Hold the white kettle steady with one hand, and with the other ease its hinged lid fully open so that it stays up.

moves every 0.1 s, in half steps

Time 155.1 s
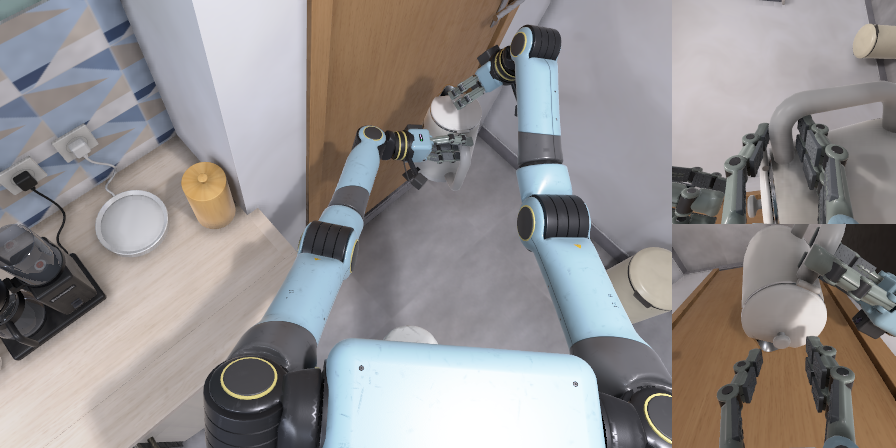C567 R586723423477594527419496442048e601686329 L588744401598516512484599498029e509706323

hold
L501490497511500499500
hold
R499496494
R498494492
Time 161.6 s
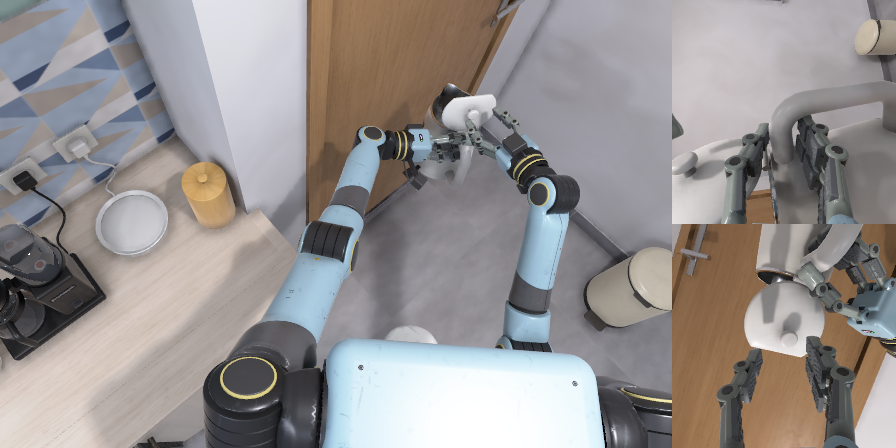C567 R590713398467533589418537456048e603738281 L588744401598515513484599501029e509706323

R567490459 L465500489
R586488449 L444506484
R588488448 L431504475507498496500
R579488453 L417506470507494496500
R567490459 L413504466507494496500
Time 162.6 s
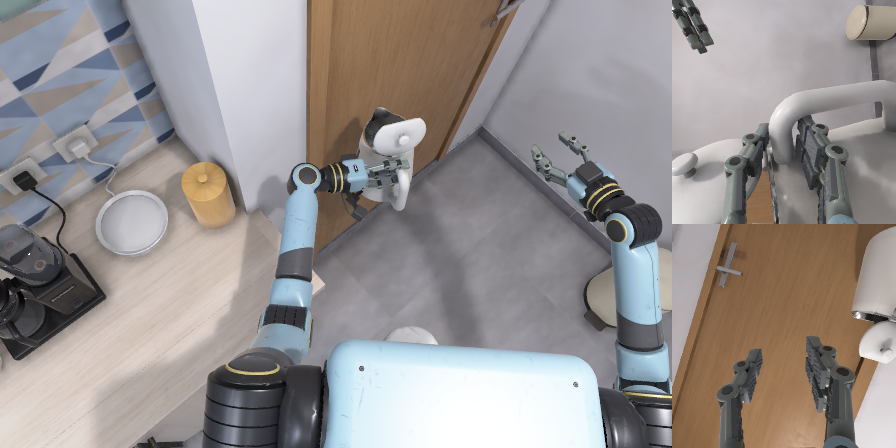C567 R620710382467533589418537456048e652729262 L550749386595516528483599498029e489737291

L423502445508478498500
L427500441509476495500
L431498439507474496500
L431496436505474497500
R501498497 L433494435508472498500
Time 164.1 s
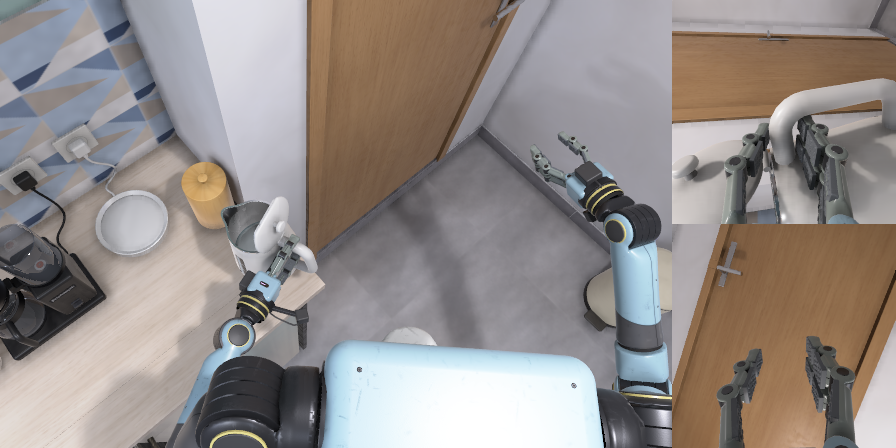C567 R619710382467532589418537456048e651730262 L492748340544516588491599487029e445724215

L485490497506494504500
L485492497505494504500
L478496493503492505500
L478496491505492504500
Re499498498 L485490492507494505500e485484497
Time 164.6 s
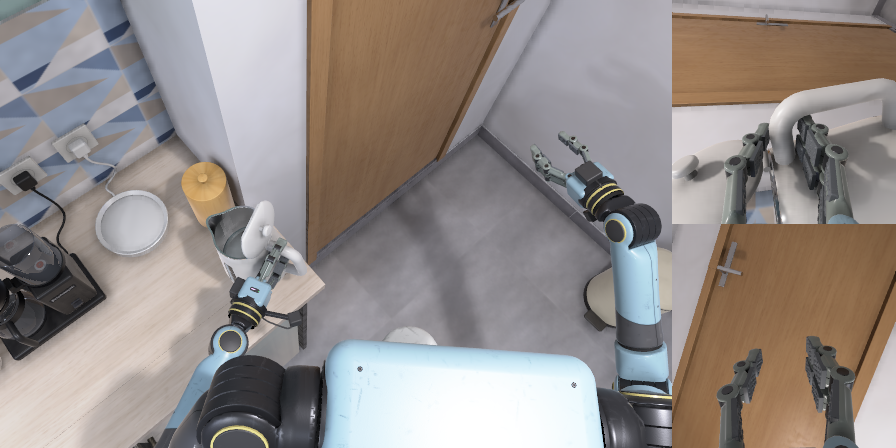C567 R619710382467532589418537456048e652731263 L486749339538516591493599486029e439721214

L488486495507496505500e494478496
L481488494507494505500e489476497
L446498487505484504500e457456500
L413494479506478504500
L401500488505478506500
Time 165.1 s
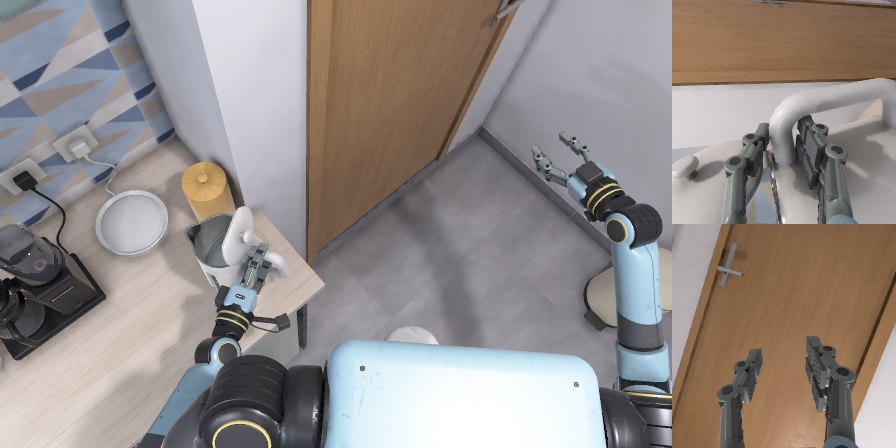C567 R620710382467532589418537456048e652730262 L475749336527517595493599485029e430711214

L404498502505480504500
L408500513505480506500
L411502519505482506500
L409502524505482506500
L408502531504482507500
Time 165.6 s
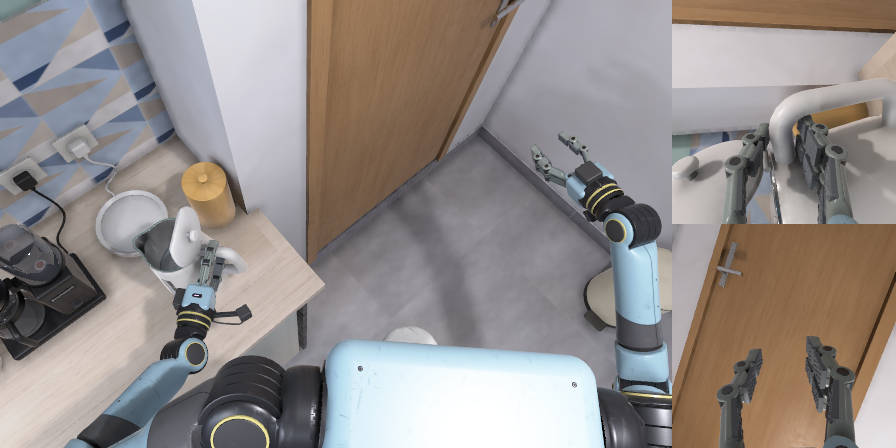C567 R620710382467532589418537456048e652730262 L450751339511517598497599483029e413697225

L409500538505482509500
L412496543503484510500
L415494546503484510500
L419494548501484511500
L421494552500484509500
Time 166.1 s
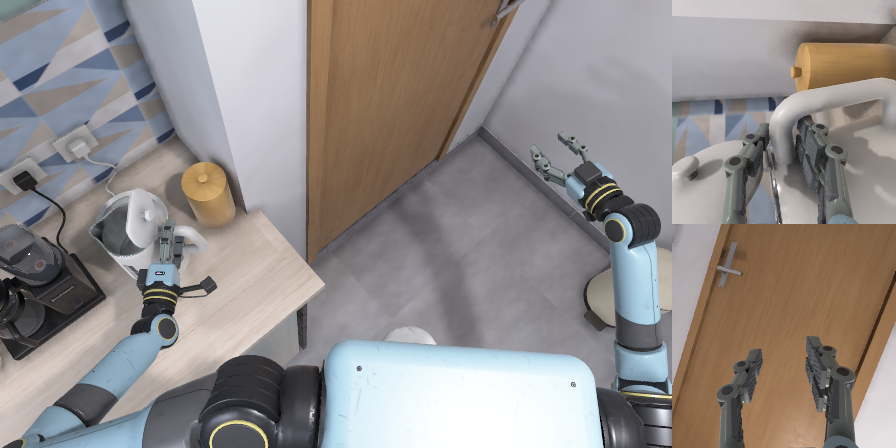C567 R619710382467533589418537456048e651730263 L427752351497516599497599484029e408694236

L424494557498484510500
L431494562498484510500
L438494568497484508500
L453494576498482505500
L467494580501482506500
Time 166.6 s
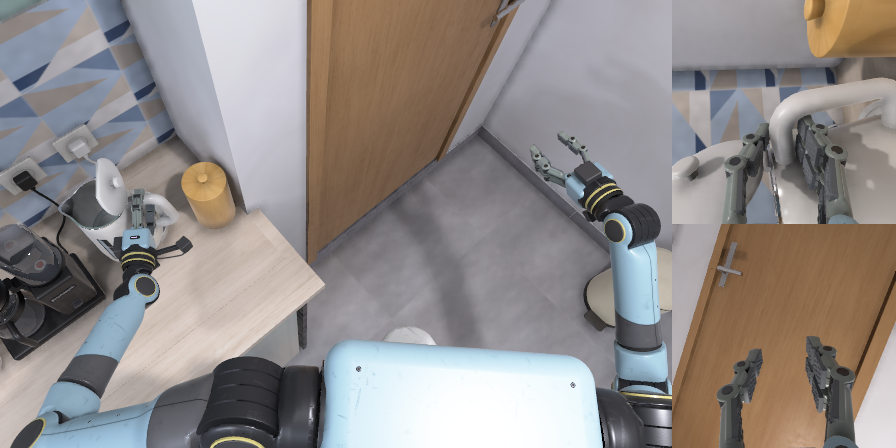C567 R619710382468533589418537456048e651730263 L409753370483518597499598482029e413706244

L487504572503484505500
L502516557500486504500
L508524529
L505524504
L500520496
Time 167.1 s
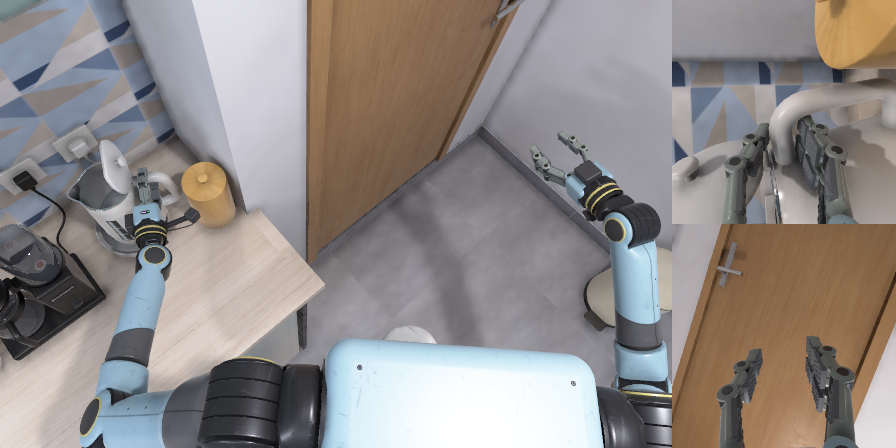C567 R620710383468533589418537456048e651730263 L408759383475517595502599483029e426723254

L497516495
L500516496502500499500
L501512497505500493500
hold
L497506495502496495500
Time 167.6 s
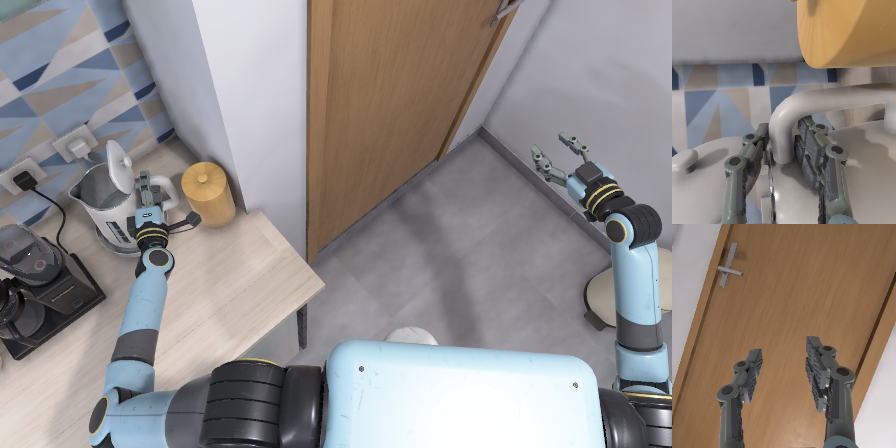C567 R620710382467532589418537456048e651730262 L408762383475517595500598482030e428725254

hold
hold
hold
hold
R502500499
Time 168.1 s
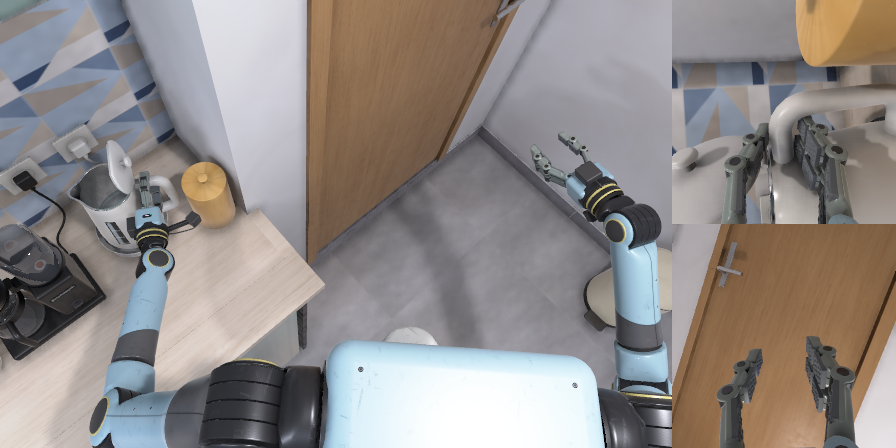C567 R620710382467532589418537456048e651730263 L408762383475517595500598483029e428725254

R503500501
hold
hold
hold
L500504496496498497532
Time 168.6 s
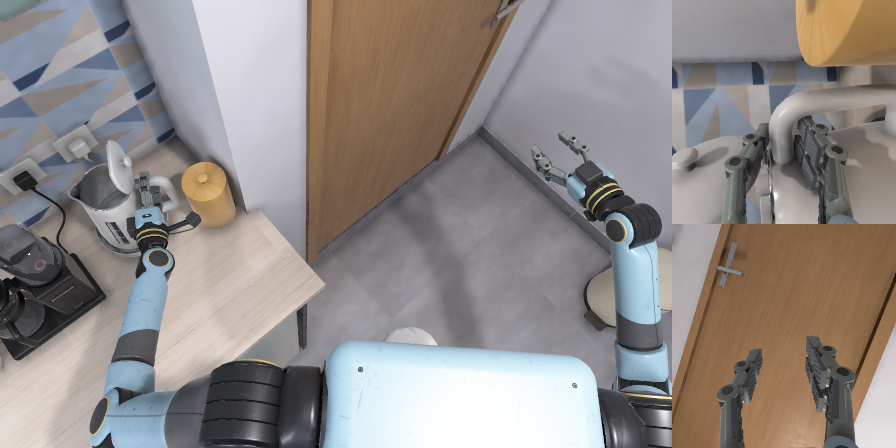C567 R620710383467532589418537456048e651730263 L408762383475517595500598483029e428725254

L500504496497496495500
L500504496504494494500
L500504496506492495500
L498504496504494495500
L496504497503496496500
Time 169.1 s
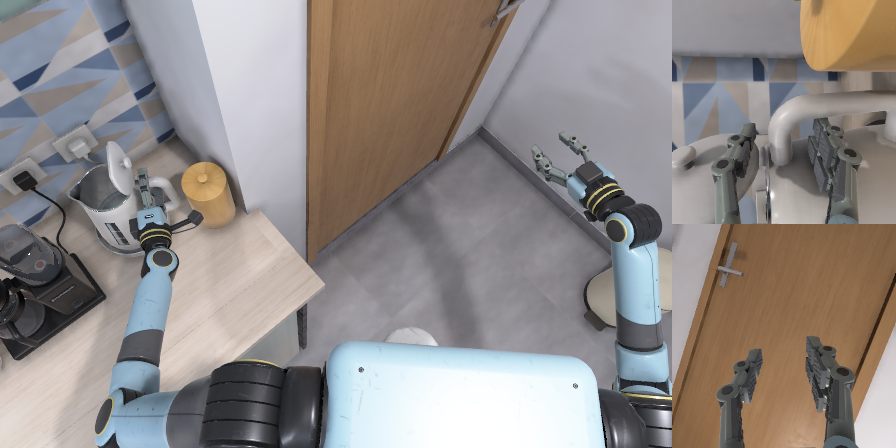C567 R620710382467532589418537456048e651730263 L408762383471516595504599485061e430726255

hold
hold
L499502498
L501502493
L503500489
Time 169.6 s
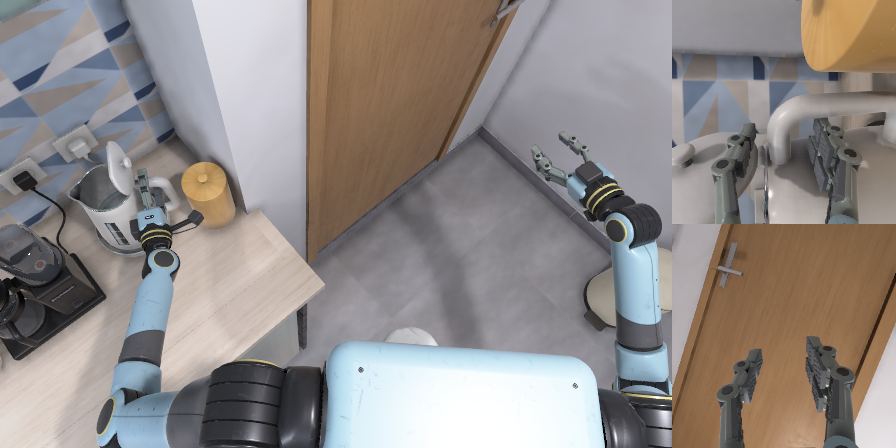C567 R620710383467532589418537456048e651730263 L408763382471515594505599486061e430726254

L504500482
L506498477
L510498470
L510498468
L511500465
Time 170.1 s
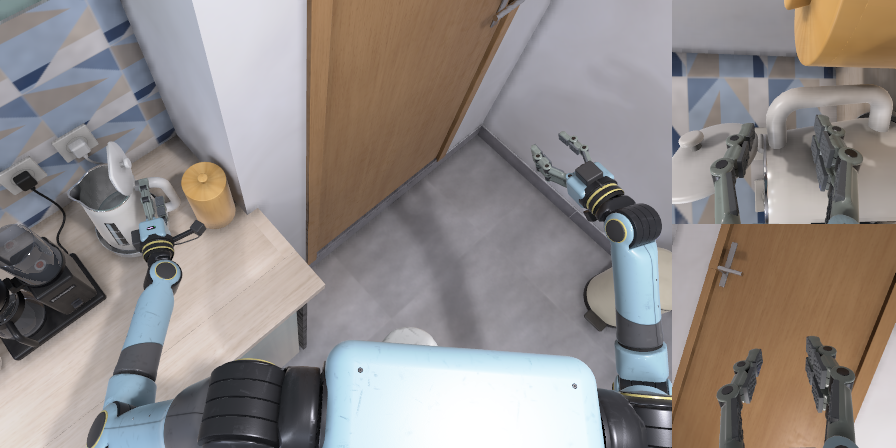C567 R620710382467532589418537456048e651730263 L410763376471516594505599485062e428724248

L510500463
L515500450
L518498439
L518498443
L512498458
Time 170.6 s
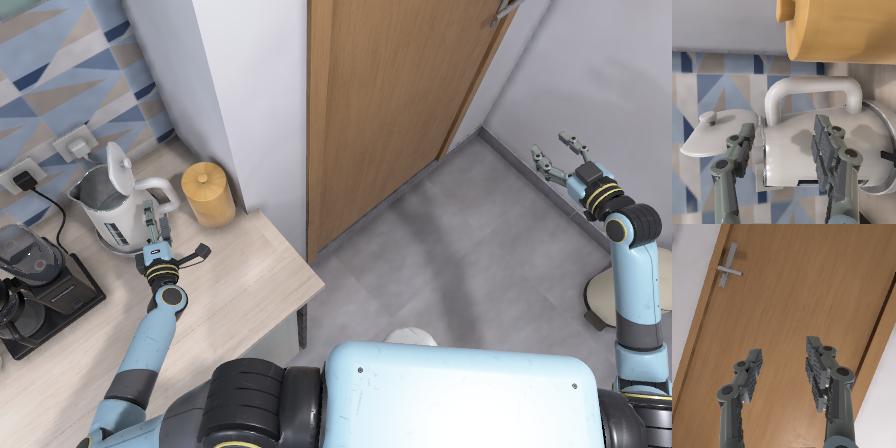C567 R620710382467532589418537456048e651730263 L414763362471516594505599485062e425719237

R500500500 L507500478
hold
hold
hold
hold
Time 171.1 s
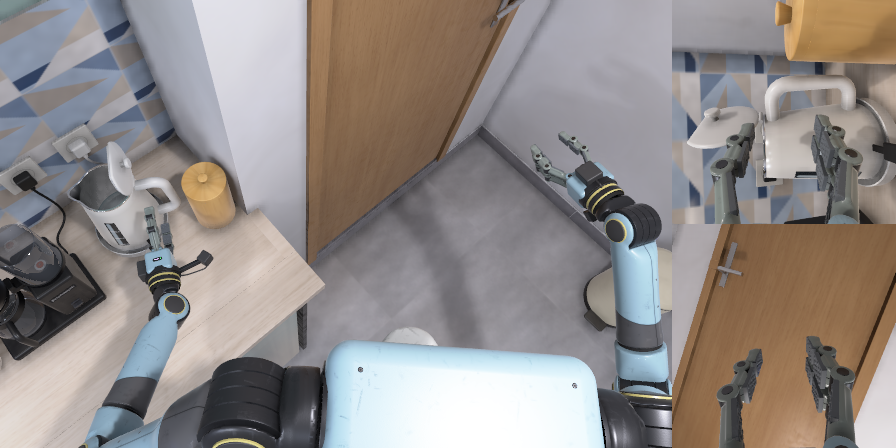C567 R620710382467532589418537456048e651730263 L415763359471516594505599485062e424718235

hold
hold
hold
hold
hold
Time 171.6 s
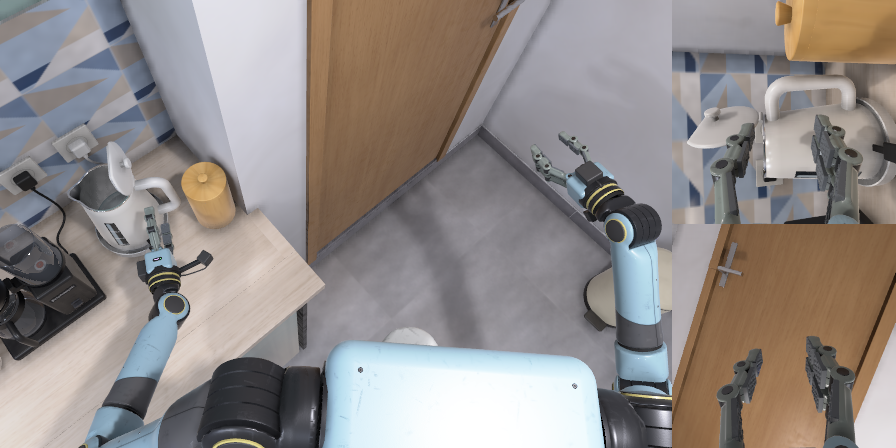C567 R620710382467532589418537456048e651730263 L415763359471516594505599485062e424718235

done
